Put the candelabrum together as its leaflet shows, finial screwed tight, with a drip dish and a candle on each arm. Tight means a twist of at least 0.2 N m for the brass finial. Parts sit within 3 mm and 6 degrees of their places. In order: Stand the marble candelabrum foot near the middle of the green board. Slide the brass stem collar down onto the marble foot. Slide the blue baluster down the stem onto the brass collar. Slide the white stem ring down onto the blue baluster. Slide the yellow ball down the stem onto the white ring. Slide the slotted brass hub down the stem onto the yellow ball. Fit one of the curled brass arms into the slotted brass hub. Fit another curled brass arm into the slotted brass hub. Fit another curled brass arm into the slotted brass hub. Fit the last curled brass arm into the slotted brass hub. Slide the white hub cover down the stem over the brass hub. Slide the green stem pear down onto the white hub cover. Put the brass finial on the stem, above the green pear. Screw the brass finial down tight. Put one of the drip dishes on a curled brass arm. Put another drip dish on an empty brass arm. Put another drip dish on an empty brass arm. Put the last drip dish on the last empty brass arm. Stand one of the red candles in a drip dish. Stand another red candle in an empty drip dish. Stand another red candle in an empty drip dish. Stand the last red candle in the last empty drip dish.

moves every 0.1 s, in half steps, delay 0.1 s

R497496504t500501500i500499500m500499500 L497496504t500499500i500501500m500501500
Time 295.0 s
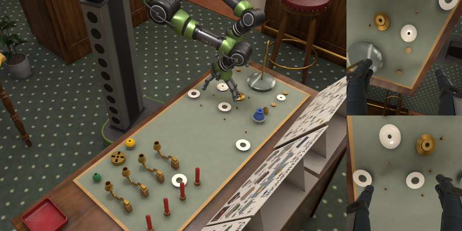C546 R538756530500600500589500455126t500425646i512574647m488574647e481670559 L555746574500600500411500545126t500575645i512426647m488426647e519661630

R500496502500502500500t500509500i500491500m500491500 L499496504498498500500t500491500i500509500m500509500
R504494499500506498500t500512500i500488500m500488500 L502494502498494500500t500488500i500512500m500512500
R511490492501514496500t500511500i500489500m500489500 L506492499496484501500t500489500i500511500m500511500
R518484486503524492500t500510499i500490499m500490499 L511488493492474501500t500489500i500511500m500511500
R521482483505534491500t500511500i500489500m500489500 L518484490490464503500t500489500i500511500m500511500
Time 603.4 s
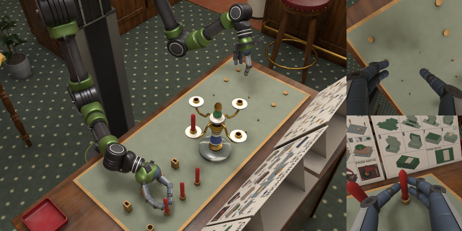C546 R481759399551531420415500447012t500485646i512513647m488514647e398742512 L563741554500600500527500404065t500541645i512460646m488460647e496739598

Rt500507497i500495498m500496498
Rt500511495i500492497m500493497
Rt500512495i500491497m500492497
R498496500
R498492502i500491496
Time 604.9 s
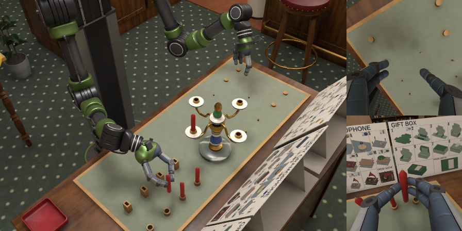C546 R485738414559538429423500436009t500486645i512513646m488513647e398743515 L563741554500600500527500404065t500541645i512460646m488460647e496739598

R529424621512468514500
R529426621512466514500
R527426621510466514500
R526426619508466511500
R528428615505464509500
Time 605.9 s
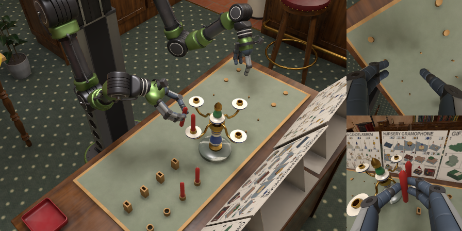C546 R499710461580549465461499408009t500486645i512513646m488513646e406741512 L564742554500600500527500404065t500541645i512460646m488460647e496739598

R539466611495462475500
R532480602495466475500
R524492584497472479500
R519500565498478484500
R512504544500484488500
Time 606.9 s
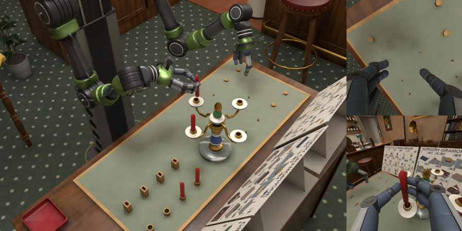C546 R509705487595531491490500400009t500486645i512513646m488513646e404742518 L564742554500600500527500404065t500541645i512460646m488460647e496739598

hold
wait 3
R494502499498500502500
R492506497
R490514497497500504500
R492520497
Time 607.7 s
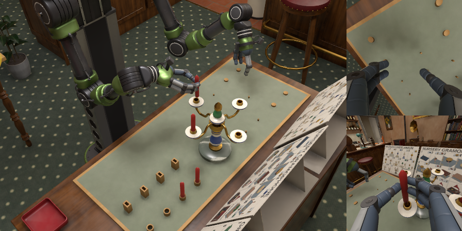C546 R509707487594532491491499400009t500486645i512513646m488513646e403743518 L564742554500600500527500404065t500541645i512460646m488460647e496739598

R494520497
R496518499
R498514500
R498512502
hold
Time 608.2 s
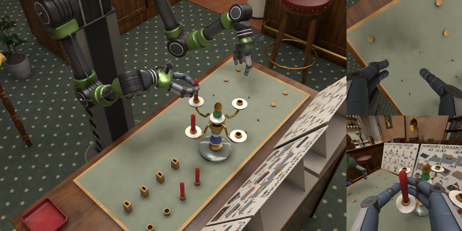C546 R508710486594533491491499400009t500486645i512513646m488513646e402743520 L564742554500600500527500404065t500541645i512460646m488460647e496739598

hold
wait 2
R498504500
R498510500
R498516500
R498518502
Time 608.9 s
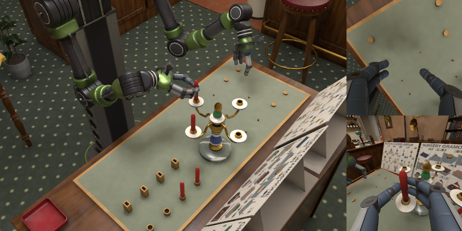C546 R508712486594533491491499400009t500486645i512513646m488513646e401743521 L564742554500600500527500404065t500541645i512460646m488460647e496739598

R498516502
R498512502t500507498i500493498m500494498
Rt500503499i500498499m500498499
Rt500499500i500501500m500501500
Rt500498500i500502500m500502500
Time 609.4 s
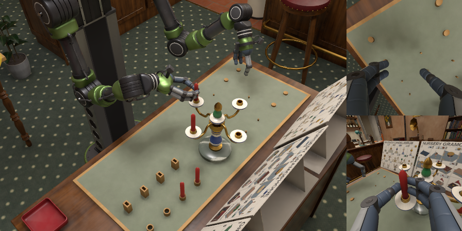C546 R508715486594532491491499400011t500485645i512514647m488514646e400743522 L564741554500600500527500404065t500541645i512460646m488460647e496739598

Rt500497500i500503500m500503500
R498500500
hold
Ri500501500m500501500
Rt500499500i500501500m500501500
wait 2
R490496503t500496500i500505500m500505500
R479492503t500496500
R463488505
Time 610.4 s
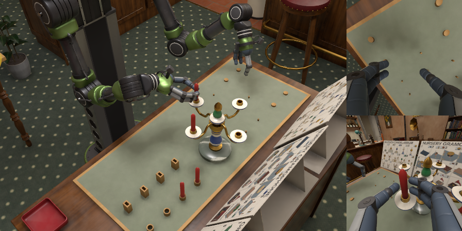C546 R508715486594533491491499400022t500480646i512519647m488519646e399744522 L564742554500600500527500404065t500541645i512460646m488460647e496739598

R453484503
R447486492
R447494478500502500500
R450508455500504500500
R453522433500508498500
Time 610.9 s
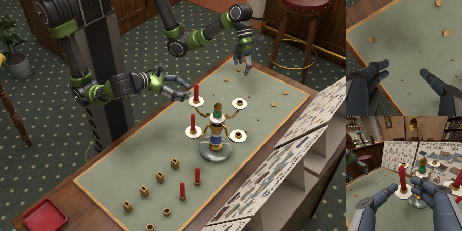C546 R499713485594533490490499400027t500478646i512522647m488522647e395744524 L563741554500600500527500404065t500541645i512460646m488460647e496739598

R456536411500510498500
R458544395500512498500
R461552387500512500500
R466554384500512500500
R468556382500514500500
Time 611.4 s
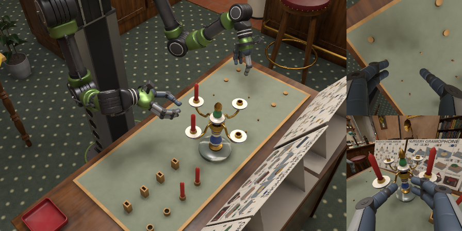C546 R490721465594532484484499401027t500478646i512522647m488522647e395744520 L564741554500600500527500404065t500541645i512460646m488460647e496739598

R470556383500514500500
R474558383500514500500
R476558383500514500500
R482560382500514500500
R488562383500514500500
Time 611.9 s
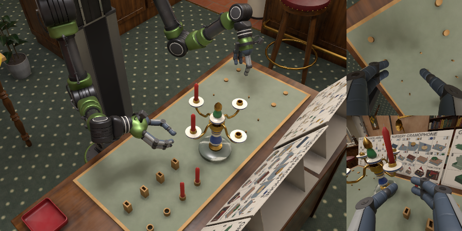C546 R485733441592531476475500403027t500478646i512522647m488522647e397742511 L563741554500600500527500404065t500541645i512460646m488460647e496739598

R500564389500512500500
R510562398500512500500
R526558417500510500500
R538550435500508500500
R541540455
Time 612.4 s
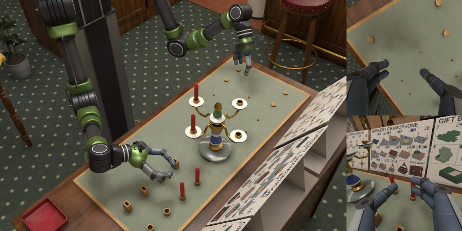C546 R487746419590531469468500405027t500478646i512522647m488522647e401738499 L563741554500600500527500404065t500541645i512460646m488460647e496739598

R537530469498504500500
R527520482498504502500
R518512490
hold
hold
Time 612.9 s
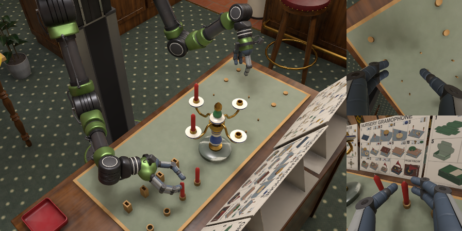C546 R493751413589531467465500406027t500478646i512522647m488522647e404736495 L563741554500600500527500404065t500541645i512460646m488460647e496739598

hold
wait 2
R498504500
R498510498
R498520498
R498528500
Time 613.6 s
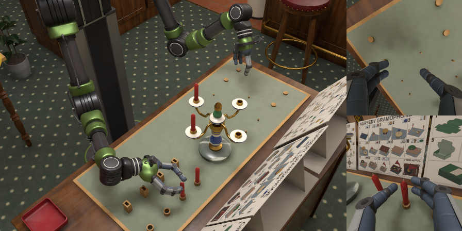C546 R493753413589531467465500406027t500478646i512522647m488522647e404736495 L563741554500600500527500404065t500541645i512460646m488460647e496739598

R500532502
R500528502t500504500i500495500m500496500
R500522502t500505500m500495500
R498514502t500505500i500495500m500495500
Rt500505500i500494500m500495500
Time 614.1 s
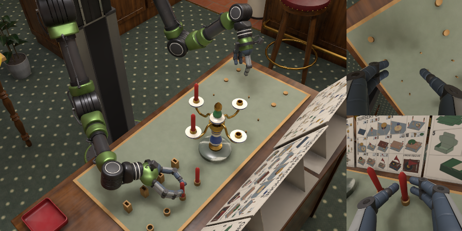C546 R494759413589531467465500406019t500482646i512518647m488518647e404736494 L563741554500600500527500404065t500541645i512460646m488460647e496739598

Rt500505500i500494500m500495500
Rt500505500i500494500m500495500
Rt500501500i500499500m500495500
Rm500498500
Rt500506498i500495498m500497499
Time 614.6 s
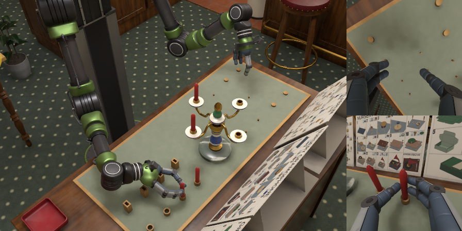C546 R493759413589531467465499406012t500484646i512514647m488513647e404736494 L563741554500600500527500404065t500541645i512460646m488460647e496739598

Rt500510496i500492497m500495498
Rt500513495i500489496m500492497
R500496502
R500492502m500492496
R500482500
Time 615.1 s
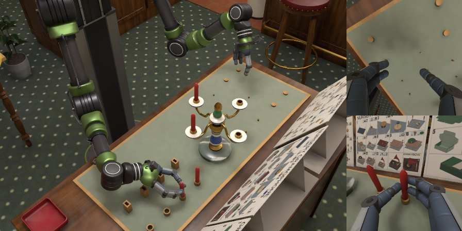C546 R493759413589531467465500406009t500487645i512513647m488513647e404736494 L563741554500600500527500404065t500541645i512460646m488460647e496739598

R500468502
R501450504500498498500
R509434509500494498500
R524420518500488498500
R541406526500482500500
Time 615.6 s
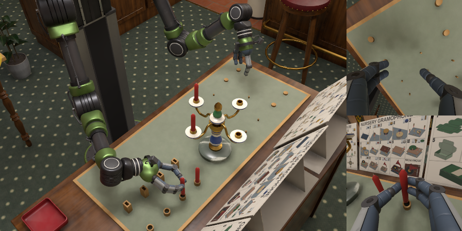C546 R495749414590531469468500405009t500487645i512513647m488513646e405735494 L563741554500600500527500404065t500541645i512460646m488460647e496739598

R555396536502476500500
R568392544502472498500
R576394551502470498500
R583396556500468498500
R585398558500470500500
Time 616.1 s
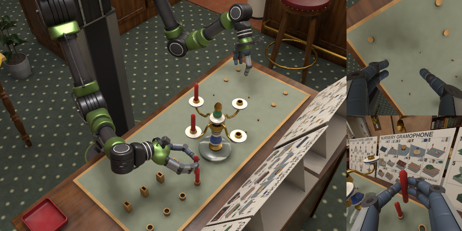C546 R509728423594531487486501401009t500487645i512513647m488513646e413729487 L563741554500600500527500404065t500541645i512460646m488460647e496739598

R589402559500470500500
R591406559500470500500
R595410558500472500500
R593420556500474500500
R590434551498476500500
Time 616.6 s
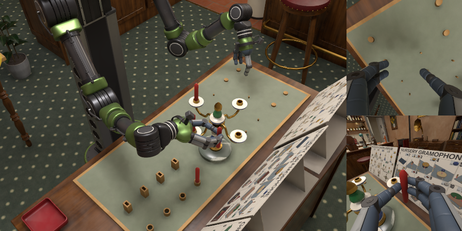C546 R528710435595531506506501400009t500487645i512513647m488513646e427719480 L563741554500600500527500404065t500541645i512460646m488460647e496739598

R578456545498482500500
R561478537498486500500
R544496529
R528502518498494498500
R514504512
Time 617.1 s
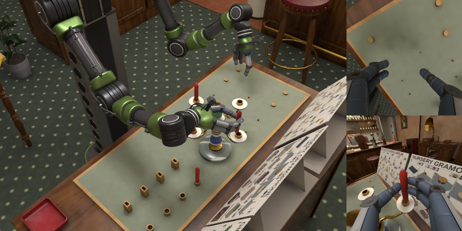C546 R541705442594531515516500401009t500487645i512513647m488513646e436712478 L564742554500600500527500404065t500541645i512460646m488460647e496739598

hold
R501500504500500500500
hold
R498498502
hold
hold
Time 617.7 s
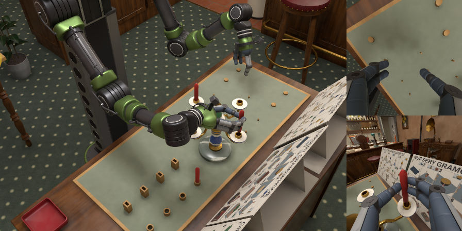C546 R542705443594531516516500401009t500487645i512513647m488513646e436711478 L564742554500600500527500404065t500541645i512460646m488460647e496739598

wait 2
R496502499
R496508499498500498500
R494514501
R496518501
R496520501498500500500
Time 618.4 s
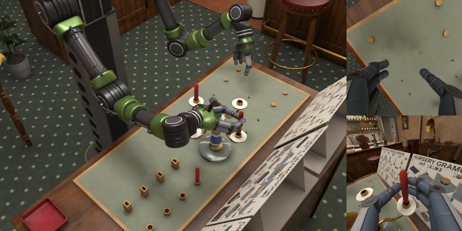C546 R542707442594530515516499401009t500487645i512513647m488513646e436712479 L564742554500600500527500404065t500541645i512460646m488460647e496739598

R498518502
R498514502
R498510502
R498506502
hold
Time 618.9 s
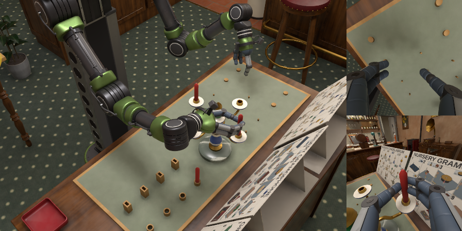C546 R542711442594530515516498401009t500487645i512513647m488513646e435713479 L564742554500600500527500404065t500541645i512460646m488460647e496739598

hold
hold
R498504502
R498508502
R498514502
R498518502
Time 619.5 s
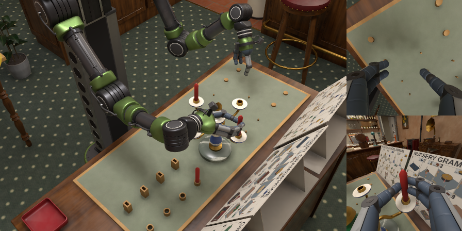C546 R542712442594530515516498401009t500487645i512513647m488513646e435713479 L564742554500600500527500404065t500541645i512460646m488460647e496739598

R498516502
R498512502t500508497i500492497m500494498
R498506502t500503499i500497499m500498499
Rt500499500i500501500m500501500
Rt500498500i500502500m500502500
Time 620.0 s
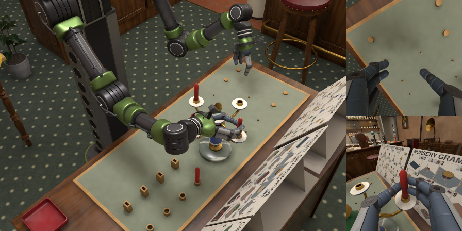C546 R542715442594530515516498401012t500485646i512515647m488514646e435714480 L563741554500600500527500404065t500541645i512460646m488460647e496739598

Rt500497500i500503500m500503500
Rt500497500i500503500m500503500
Ri500503500m500502500
hold
Ri500500499
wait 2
R490496499t500495500i500504500m500505500
R480492497
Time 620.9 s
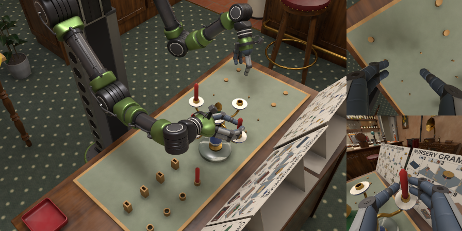C546 R542715442594530515516498401020t500481646i512518646m488518646e435714480 L564742554500600500527500404065t500541645i512460646m488460647e496739598

R464486495
R454484494t500499500
R450490483
R453500473500502500500
R456520455500506500500
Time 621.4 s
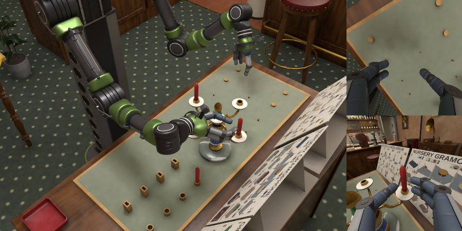C546 R534713440594530515516498401027t500477646i512521647m488522647e431716479 L563741554500600500527500404065t500541645i512460646m488460647e496739598

R458542441500510500500
R459568434502514500500
R457584431502516500500
R454592443502518500500
R449594460500520500500
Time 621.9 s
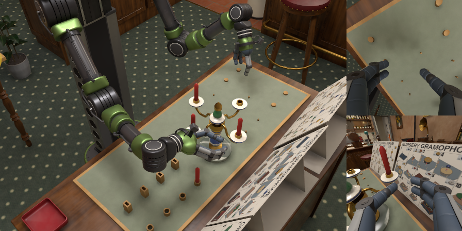C546 R525726427595530507507499400027t500477646i512521647m488522647e425718477 L564742554500600500527500404065t500541645i512460646m488460647e496739598

R441594488500520500500
R434592507500518502500
R433586517500516502500
R437576519500514500500
R447560515500510500500
